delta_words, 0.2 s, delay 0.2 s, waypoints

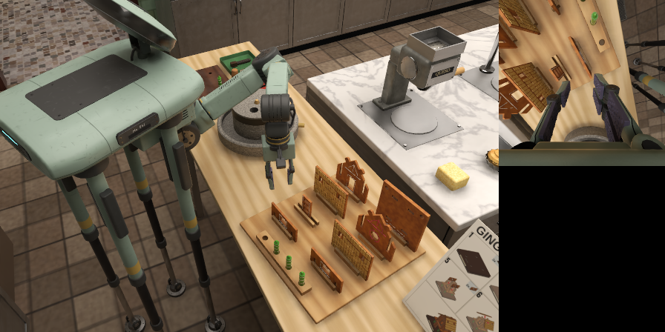R 50 848 831, 5 100 -1, -100 5 -4, 40. Base. Camera 1045, -3 69 72, 100 5 0

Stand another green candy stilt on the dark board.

R left 9 down 39 near 93 tipleft 1 B500500500
